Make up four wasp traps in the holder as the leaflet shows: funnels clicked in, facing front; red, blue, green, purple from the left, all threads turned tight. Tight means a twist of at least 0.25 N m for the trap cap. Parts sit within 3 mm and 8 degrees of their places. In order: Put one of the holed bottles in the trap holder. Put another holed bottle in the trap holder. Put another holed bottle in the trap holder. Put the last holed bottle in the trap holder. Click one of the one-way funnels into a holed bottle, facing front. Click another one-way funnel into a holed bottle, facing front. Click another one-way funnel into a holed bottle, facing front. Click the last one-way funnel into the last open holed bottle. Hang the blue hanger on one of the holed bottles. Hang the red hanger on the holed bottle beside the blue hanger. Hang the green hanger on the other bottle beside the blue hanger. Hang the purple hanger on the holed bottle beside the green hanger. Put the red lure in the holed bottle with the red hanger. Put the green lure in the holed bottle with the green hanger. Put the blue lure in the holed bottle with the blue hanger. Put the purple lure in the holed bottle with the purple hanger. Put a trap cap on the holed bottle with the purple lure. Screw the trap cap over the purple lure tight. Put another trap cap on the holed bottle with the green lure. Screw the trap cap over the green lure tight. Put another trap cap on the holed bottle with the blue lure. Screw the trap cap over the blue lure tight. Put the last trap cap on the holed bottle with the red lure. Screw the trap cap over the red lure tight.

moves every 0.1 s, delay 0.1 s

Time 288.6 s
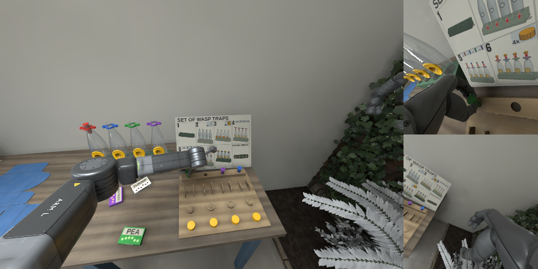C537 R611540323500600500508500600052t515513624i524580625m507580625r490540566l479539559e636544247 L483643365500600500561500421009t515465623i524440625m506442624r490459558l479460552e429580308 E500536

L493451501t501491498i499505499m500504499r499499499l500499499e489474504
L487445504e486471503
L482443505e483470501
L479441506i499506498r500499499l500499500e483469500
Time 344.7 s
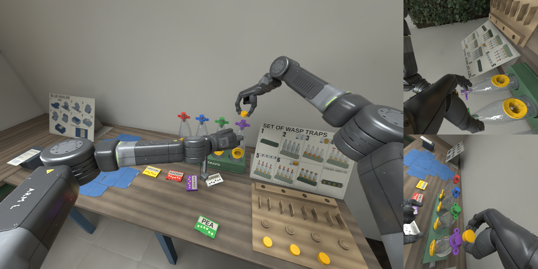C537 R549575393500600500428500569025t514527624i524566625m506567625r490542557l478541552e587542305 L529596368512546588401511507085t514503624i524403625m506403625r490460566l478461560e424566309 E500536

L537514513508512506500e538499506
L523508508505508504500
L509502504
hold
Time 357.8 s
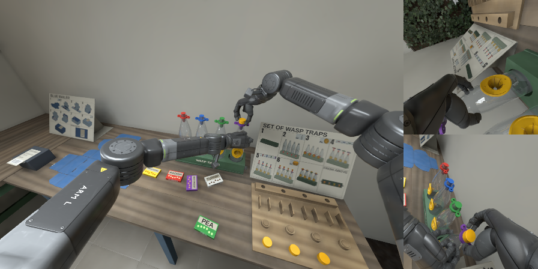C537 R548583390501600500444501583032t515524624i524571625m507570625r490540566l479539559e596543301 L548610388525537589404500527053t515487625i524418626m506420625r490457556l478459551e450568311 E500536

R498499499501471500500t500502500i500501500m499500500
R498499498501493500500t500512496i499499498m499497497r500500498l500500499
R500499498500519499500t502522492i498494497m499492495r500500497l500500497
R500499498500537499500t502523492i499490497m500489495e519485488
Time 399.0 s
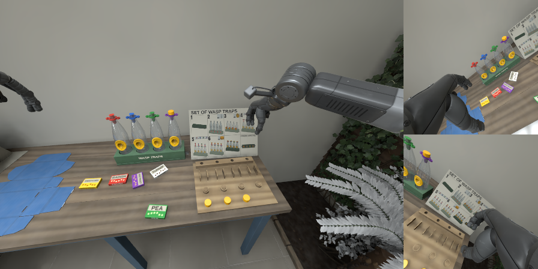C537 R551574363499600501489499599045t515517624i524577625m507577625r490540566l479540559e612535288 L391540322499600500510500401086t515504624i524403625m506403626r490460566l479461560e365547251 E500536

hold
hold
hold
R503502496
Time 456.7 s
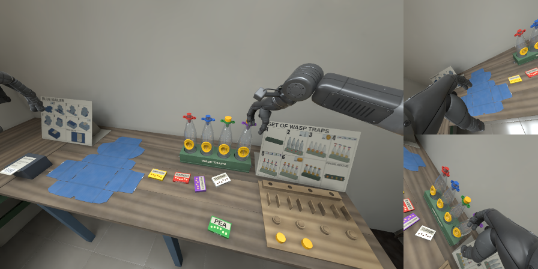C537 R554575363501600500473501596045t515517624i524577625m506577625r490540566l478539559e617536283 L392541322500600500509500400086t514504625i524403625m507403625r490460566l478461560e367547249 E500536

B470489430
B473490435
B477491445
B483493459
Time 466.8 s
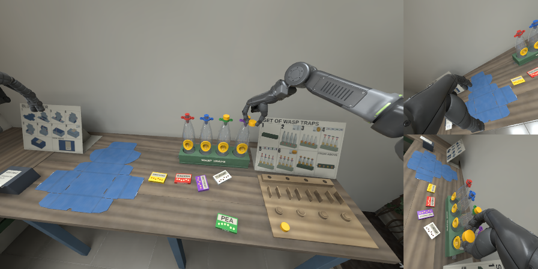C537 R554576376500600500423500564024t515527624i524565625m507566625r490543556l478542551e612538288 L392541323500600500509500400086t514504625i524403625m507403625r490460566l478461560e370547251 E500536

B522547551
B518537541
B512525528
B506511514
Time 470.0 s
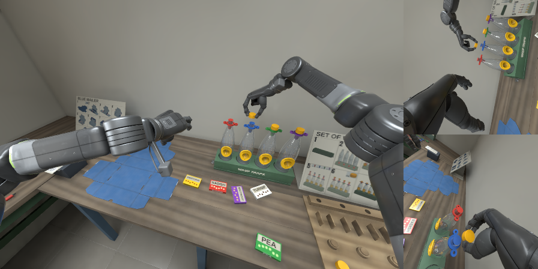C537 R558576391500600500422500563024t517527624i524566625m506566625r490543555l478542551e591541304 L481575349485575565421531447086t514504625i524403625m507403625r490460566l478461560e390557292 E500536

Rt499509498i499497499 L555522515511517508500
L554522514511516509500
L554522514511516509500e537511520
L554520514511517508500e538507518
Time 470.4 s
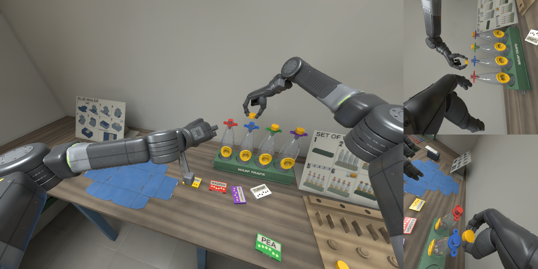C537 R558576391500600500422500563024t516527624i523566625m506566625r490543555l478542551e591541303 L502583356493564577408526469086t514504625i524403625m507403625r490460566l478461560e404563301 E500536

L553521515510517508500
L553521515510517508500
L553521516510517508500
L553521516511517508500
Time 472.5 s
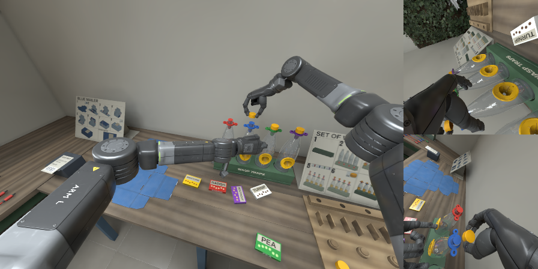C537 R558576391499600500422500563024t514527624i523565625m506566625r490543555l478542551e591541303 L554602372525537589404500527086t514504625i524403625m507403625r490460566l478461560e446567312 E500536

R497497497t501509498
hold
R498498498
hold
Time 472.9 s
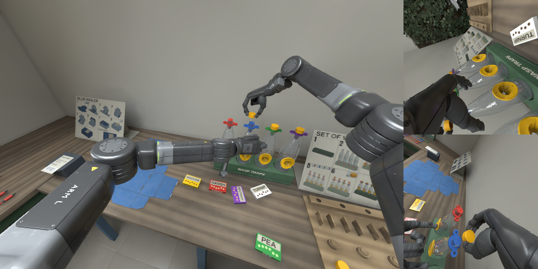C537 R557575391499600500422500563024t514527624i523565625m506566625r490543555l478542551e591540303 L553602371525537589404500527086t514504625i524403625m507403625r490460566l478461560e445567312 E500536

hold
L502506510
L505512521t501498500i500502500m500503500
L507516526500500501500t501497500m500502500
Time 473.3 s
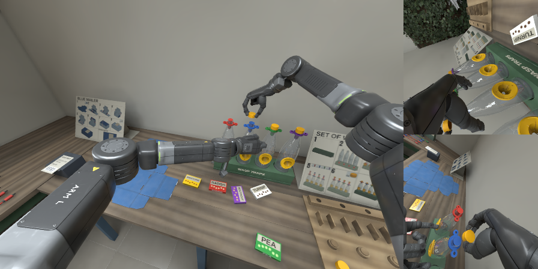C537 R557575391500600500422500563024t515527624i523565625m506566625r490543555l478542551e591540303 L554604374525537589404500527085t514503625i524403625m507403625r490460566l478461560e446567312 E500536

L507513523t501487501i500506501m500507500r500500498l501500498
L506510520t500499500i500501500m500501500r500500501l501500500
L504508517t500489501i500506501m500507500r500500499l500500499
L502504510t499505499i500499499m500498500r500500501l500500501
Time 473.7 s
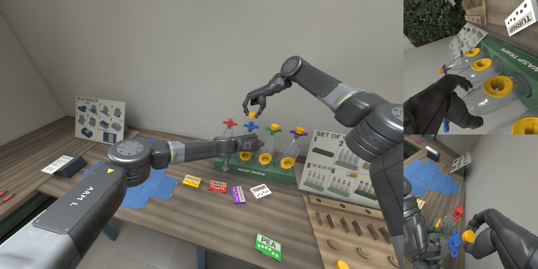C537 R557575391499600500422500563024t515527624i523565625m506566625r490543555l478542551e591540303 L557609383525538589404499527074t515496625i523407626m507408625r490460566l479461559e455568311 E500536

hold
hold
L498499499t500499500i500502500m500504500
Lt500492500i500508500m500510500
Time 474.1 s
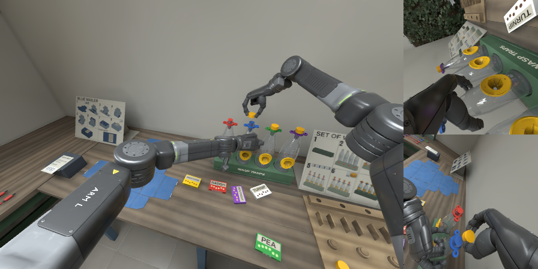C537 R557575391499600500422500563024t515527624i523565625m506566625r490543555l478542551e591540303 L557610385525538589404499527078t515500624i524407625m507406625r490460566l479461560e458568310 E500536

Lt500488500i500513500m500512500
Lt500489500i500512500m500512500
Lt501500500i500504500
Lt501489500i500504500m500503499r500500499l500500499
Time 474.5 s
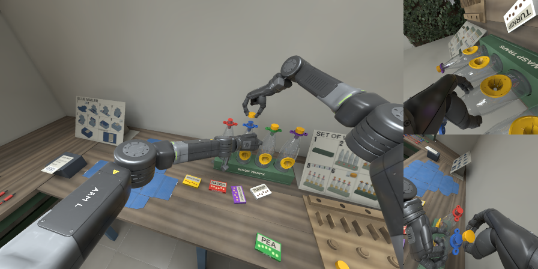C537 R557575391499600500422500563024t515527624i523565625m506566625r490543555l478542551e591540303 L557610385525538589404499527060t515493625i524417625m507419626r490460566l479461560e458568310 E500536

Lt501475497i499509499m499506498r500500497l501500497
Lt502465494i499514499m499511497
Lt502469495m499513497r500500497l501499497
Rt502509498 Lt503468493i499520497m500517496r500500497l501500497
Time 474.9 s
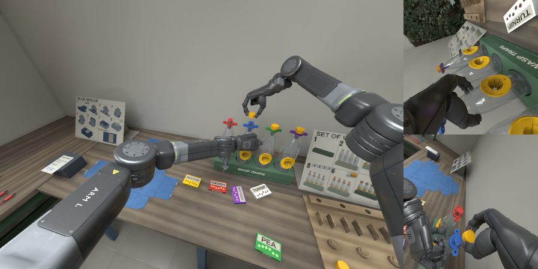C537 R557575391499600500422500563024t515527624i523565625m506566625r490543555l478542551e591540303 L557610385525538589404499527055t515488624i523417625m506419625r490460563l479461557e458568310 E500536

Lm500518496r500500497l500500498
Lr500500497l500500498
Lm499516496r500499497l500500498
hold
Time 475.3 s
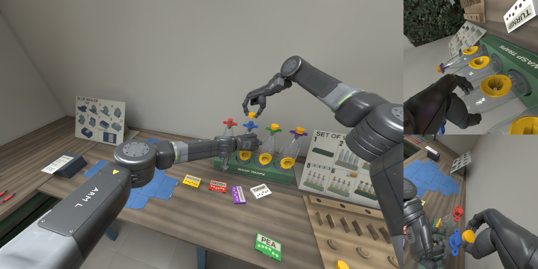C537 R557575391499600500422500563024t516527624i523565625m506566625r490543555l478542551e591540303 L557610385525538589404499527053t515488624i524419625m507421625r490460560l479461554e458568310 E500536

Lt502468493r500499498l500499498
hold
R500500497501500501500
R500501495503500503500 Lm500515496r499499499l500499499
R501502493505500505500t499509498
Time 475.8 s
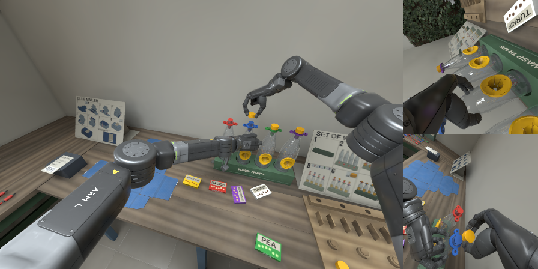C537 R557576390499600500422499563024t516527624i523565625m506566625r490543555l478542551e592541303 L557610385525538589404500527053t515488624i524419625m506421625r490459557l478460552e458568310 E500536

R502501493505500506500e521505488
R502501493505501506500 Lr500498499l500499500
R501501493505500506500
R501503492505500506500
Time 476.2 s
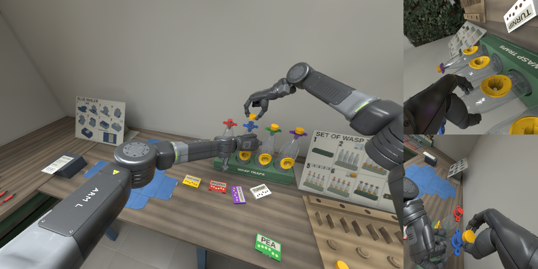C537 R558577389491599507423489563024t515527624i523565625m506566625r490543555l478542551e599543299 L557611385525538589404499527053t515488624i524419625m507421625r490457556l478458551e458569310 E500536

R501503492505500507500
R501502493505500507500
R501502493505500506500
R501503494505500505500
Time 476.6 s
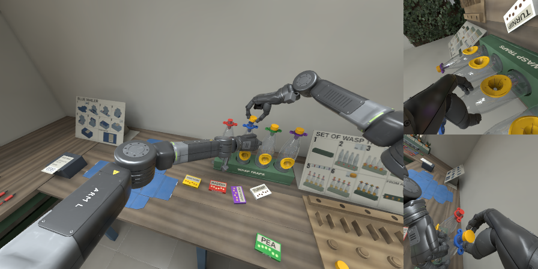C537 R558578387483598514424478561024t515527624i523565625m506566625r490543555l478542551e607547294 L557611385525538589404499527053t515488624i524419625m507421625r490457556l478458551e458569310 E500536

R501503495
R499504497502500502500
R497503499
R495502501499500499500
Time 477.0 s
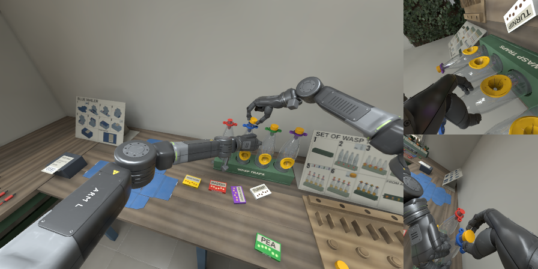C537 R559580386479596518425473561024t515527624i523565625m506566625r490543555l478542551e611549292 L557611385525538589404499527053t515488624i524419625m507421625r490457556l478458551e458569310 E500536

R495500502497500497500
R494500502494500493500
R494500502491500488500
R494500502490500486500
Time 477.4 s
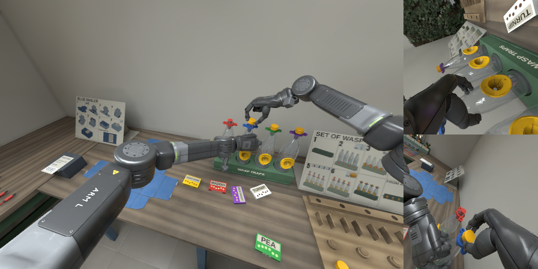C537 R557581387484598513424480562024t515527624i523565625m506566625r490543555l478542551e608549294 L557611385525538589404499527053t515488624i524419625m507421625r490457556l478458551e458569310 E500536

R496502501490500486500
R498503500492500490500
R499504498
R500503498
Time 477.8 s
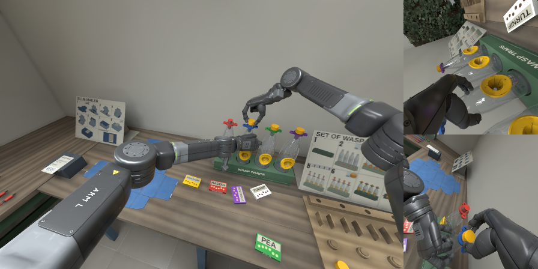C537 R557582387500600500422499563024t515527624i523565625m506566625r490543555l478542551e599544299 L557611385525538589404500527053t515488624i524419625m507421625r490457556l478458551e458569310 E500536

hold
R499500499
hold
hold
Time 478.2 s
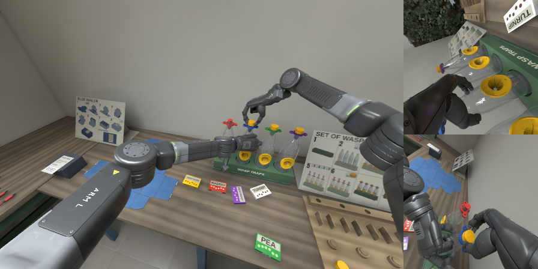C537 R557583387500600500422500563024t515527624i523565625m506566625r490543555l478542551e598544300 L557611385525538589404499527053t514488624i524419625m507421625r490457556l478458551e458569310 E500536

R498500499500507499500t500512497i500496500m500493498r500500501
R498500499500515499500t501520494i499493498m500489496l500500501e507492493
R499500498500529500500t501524492i499490497m500487495
R500500498500540500500t502525492m500486495
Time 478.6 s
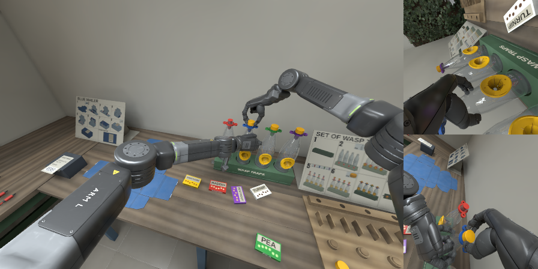C537 R557583387501600500430501572023t514527624i524564625m506566625r490543556l478542551e599542299 L557610385525538589404500527053t514488624i524419625m507421625r490457556l478458551e458568310 E500536

R499500499500546500500t503525492r500500499
R499500499500548500500t504525492e494472495
R498500499500549500500l501500499 Lt504468493i498518498
R498500499500553500500
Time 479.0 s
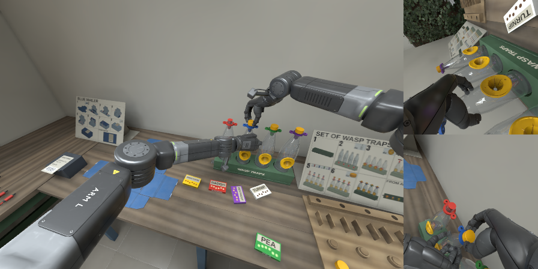C537 R557583387500600500482500598022t513528624i524564625m507566625r490543556l478542551e601534295 L557610385525538589404499527053t514488624i524419625m507421625r490457556l478458551e458568311 E500536

R498500499500555500500e464478512
R499500499500557499500
R500500499500558499500t505525491
R499500499500558500500e445503523
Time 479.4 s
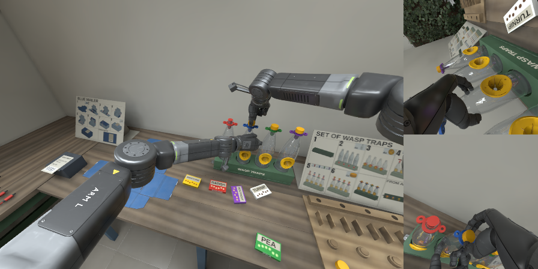C537 R557583387500600500551500586022t513528624i524564625m507566625r490543556l478542551e590525299 L557610385525538589404499527053t515488624i524419625m507421625r490457556l478458551e458568311 E500536

R499499499500556500500
R498499498500550500500e448523522
R498499498500544500500
R499500498500536500500t502515496i499494499m499491497
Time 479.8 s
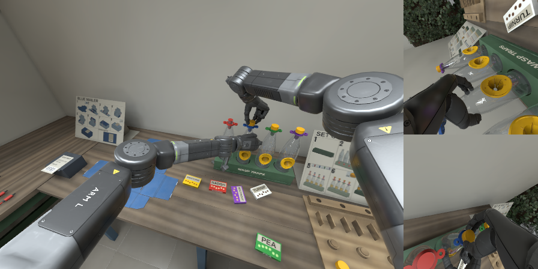C537 R557583387500600500594500533022t515528624i524565625m507566625r490543556l478542551e571528306 L557610385525538589404499527053t515488624i524419625m507421625r490457556l478458551e459568310 E500536

R499500497499523500500t500503500i500499500m500498500
R498499497500511500500t500499500i500501500m500501500
R498499497500505500500t500499500i500501500m500501500
R499500498500498500500t500499500i500502500m500502500
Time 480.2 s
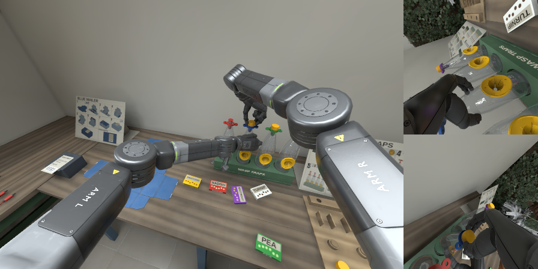C537 R557583387500600500600500506026t514526624i524566625m506567626r490543556l478542551e558536310 L557610385525538589404499527053t515488624i524419626m507421625r490457556l478458551e459568310 E500536

R500500499500486500500t501498500i500503500m500502500
R500499499500474500500t501494500i500507500m500506500r500499502l500499502
R500498498500467500500i499506500r500499503l500499503
R499498498500459500500r500498507l501498506
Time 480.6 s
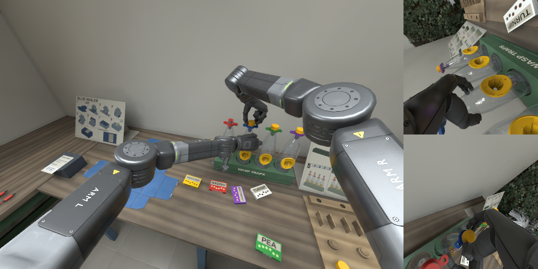C537 R557584387500600499597500526035t515522624i524571625m506572626r490542557l478541552e564533309 L557610385525538589404499527053t515488624i524419626m507421625r490457556l478458551e459568310 E500536

R499498498500450500500t500499500r500500505l500500504
R499498498500442501500r500499503l500500502
R499499498500440501500r500500502l500500502
R499498499500440501500e549511480
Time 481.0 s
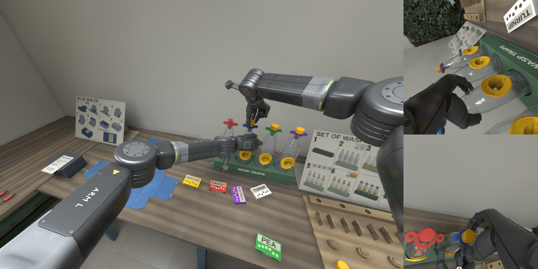C537 R557584387500600499560501580039t515520624i524573625m506574626r490541562l478540556e584528303 L557610385525538589404499527053t515488624i524419626m507421625r490457556l478458551e459568310 E500536

R499499499501441500500r500500502
R499498499501444500500r500500502l500500502
R499499499501447501500
R499498500500450501500t500503500i500497500m500496499r500500502l501499501
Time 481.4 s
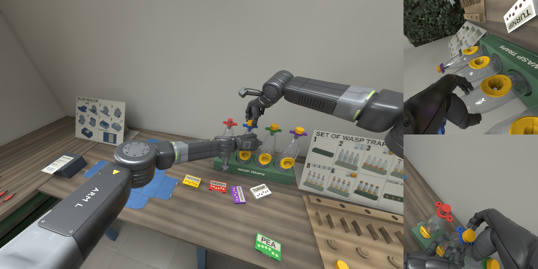C537 R557584387501600499489501599039t515520624i524573625m506574626r490541565l478540559e600534296 L557610385525538589404499527053t515488624i524419626m507421625r490457556l478458551e458568311 E500536

R499499500500452501500t500509500i500492500m500490499
R499499500500452500500t500512500i500489500m500488500e488533514
R499499499501463500500t500503500i500499500m500499500
Rt500510497i499498499m500498498r500500498l500501499
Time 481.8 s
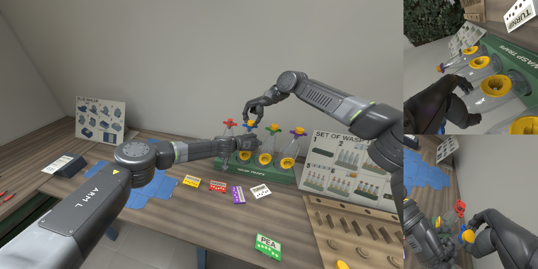C537 R557584387501600500433501574025t516526625i524566626m506566626r490541566l479539559e601544298 L557610385525538589404499527053t515488625i524419626m507421625r490457556l478458551e458569310 E500536

R499500498500507500500t501519494i499494498m500493496r500500497l500500497
R499499498500529500500t501523492i499489497m500489496
R499499498500544500500t501520493r500500497l501500497
R499499498500549500500t502523492i498488496m499487495r499500497
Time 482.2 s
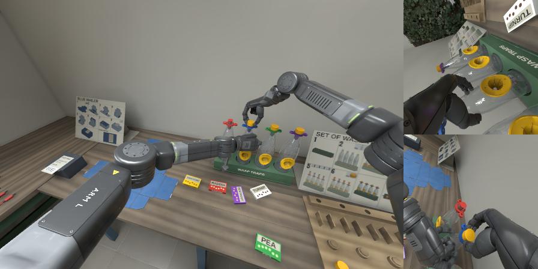C537 R557584387500600500443500582023t515529624i524566625m507567625r491541563l479539557e602547298 L557611385525538589404500527053t515488625i524419626m506421625r490457556l478458551e458569310 E500536

R498499499500550500500l501501498e495478499
R498499500500552500500i498489497r500500497l500500498
R498499500500555500500
R499499499500557500500m500488496r500501497l500500498
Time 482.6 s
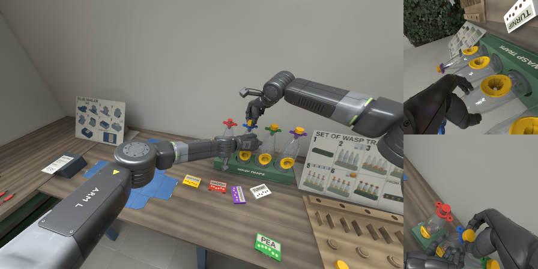C537 R557584387500600499505501600022t515528624i523566625m506566624r490540560l479540554e601539297 L557610385525538589404499527053t515488625i524419626m507421625r490457556l478458551e458568311 E500536

R499499499500558499500e458490519
R499499499500558499500
R499499499500554499500t502518495i499492498m500491497r500500499l500501499
R498499498500538500500t501506499i500497500m500497499l500501500
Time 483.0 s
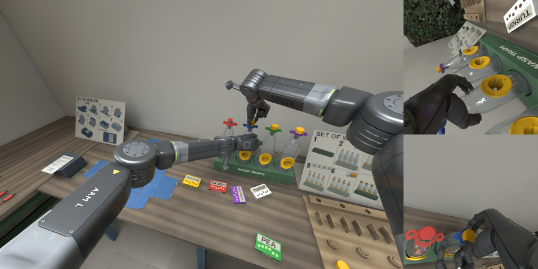C537 R557584387500600500572500570022t515528624i523566625m506566625r490541558l479540552e587535303 L557610385525538589404499527053t515488624i524419626m507421625r490457556l478458551e458568310 E500536

R499499498500520500500t500499500i500501500m500501500r500500501l500500501
R500499498500508500500t500499500r500500501l500499501e489499503
R500499498500500500500t500499500i500502500m500502500
R499498499500481500500t500499500i500503500m500502500
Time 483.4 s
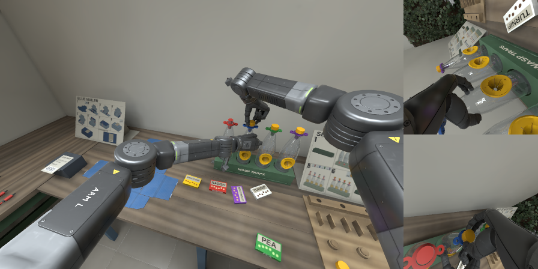C537 R557584387500600500588500548027t514526624i524567625m506567625r490541558l478540553e578536307 L557610385525538589404499527053t515488624i524419626m507421625r490457556l478458551e459568310 E500536

R498499499500459500500t501494500i500506500m500505500r500500501l501500501
R499498498500445500500r500499503l500500503e551501480
R500498498500440500500r500498503l500500503 Lt502468493i498518497m500514497
R499498498500440501500m500502500r500498503
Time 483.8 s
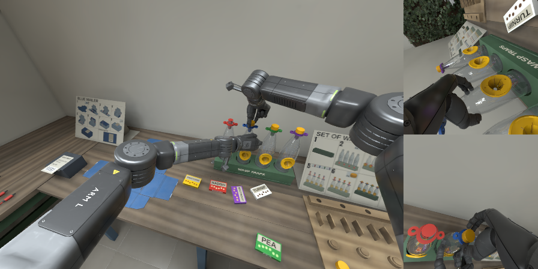C537 R557584387501600499553500585037t515521624i524573625m506572625r490540560l478539555e589535303 L557610385525538589404499527053t515488624i524419626m507421625r490457556l478458551e459568310 E500536

R498499499500441501500r500500502l501500502e533515484
R498498499501444501500r500500502
R498498500501447500500t500501500r500501504l501500503
R499498499501449500500t500507500i500495500m500494500
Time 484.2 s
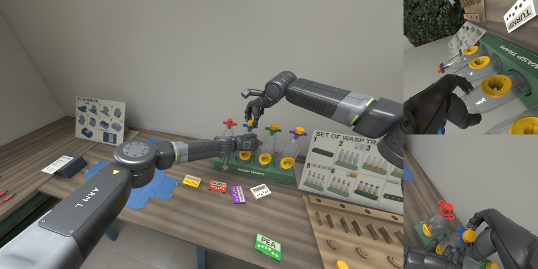C537 R557584387501600499481501598039t515520624i524573625m506574625r490539563l479539557e602539297 L557610385525538589404499527053t515488624i523419625m507421625r490457556l478458551e458568310 E500536

R499498499500450501500t500512500i500489500m500488500l500500502
R499498499501456501500t500511500i500489500m500489500
R498499499501474501500t500504499i500499500m500499499r500500499
R498499498501496500500t501515495i499498498m500497497r500500497l500500498e498507503
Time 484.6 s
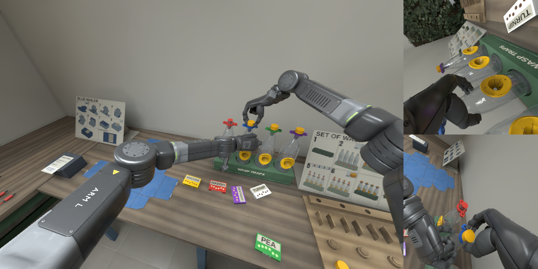C537 R557584387500600500429500570025t516526625i524565626m506566626r490540566l479539560e600547299 L557610385525538589404499527053t515488624i523419625m507421625r490457556l478458551e458568310 E500536

R499499498500522499500t502524492i498493497m499492496
R499499498500540499500t501523492i498490497m499490496r500500497l501500497
R499498498500550500500t502523492i498488497m499487495r500500497
R499499499501552500500t502521493i499489497r500500497l501501498
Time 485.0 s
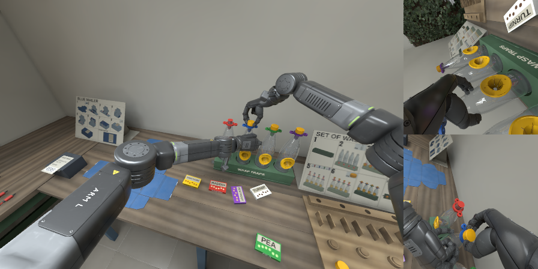C537 R557584387501600499452501588023t515529624i523566625m506568625r490540563l479539557e602547298 L557611385525538589404500527053t515488624i523419625m507421625r490457556l478458551e458569310 E500536

R498499500500554500500t502522492i499489497r500500497l500500498e489481503
R498499500500555500500t502523492r500500497l500500498
R498499500500557500500t502520493i498491497m500488496l500500498
R499499499500558500500t502523492i498489497m500487495r500501497l500501498
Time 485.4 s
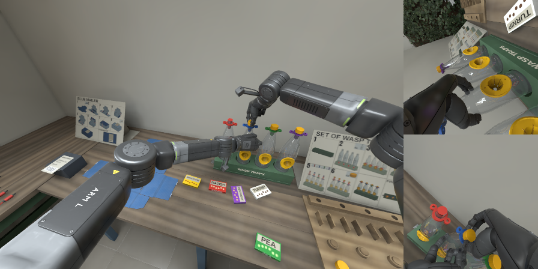C537 R557584387500600499520501598022t515529624i524566625m505567625r491540559l479540554e600540298 L557610385525538589404500527053t514488624i523419625m507421625r490457556l478458551e458568311 E500536

R499499499500558500500l500501498e453493521
R499499498500556499500l500501498e446493521
R499498498500540499500r499501499
R498498498500520499500
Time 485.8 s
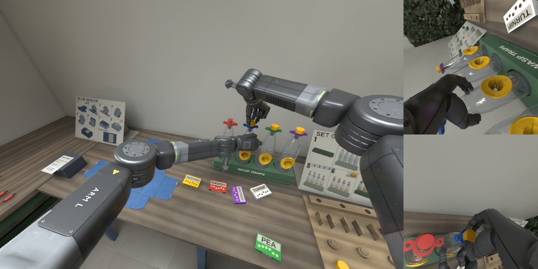C537 R557584387500600499580501560022t515529624i524565625m505567625r491541557l479541552e584537305 L557610385525538589404499527053t514488624i524419625m507421625r490457556l478458551e458568310 E500536

R500498498500506500500t502517495i499492498m500490497r499501499l500501499
Rt502515495i499493498m501491497r500502499
hold
hold
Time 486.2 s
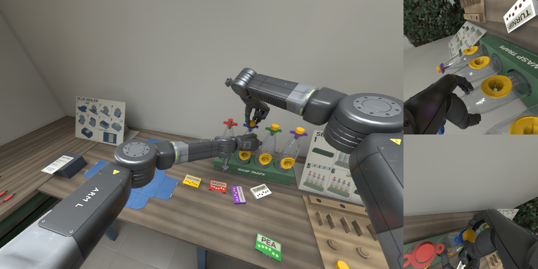C537 R557584387500600499586500551023t515529624i524566625m506567625r490542556l478542551e579537307 L557610385525538589404499527053t514488624i524419625m507421625r490457556l478458551e458568310 E500536

hold
R497499499 Lt505468493m499515496
hold
hold
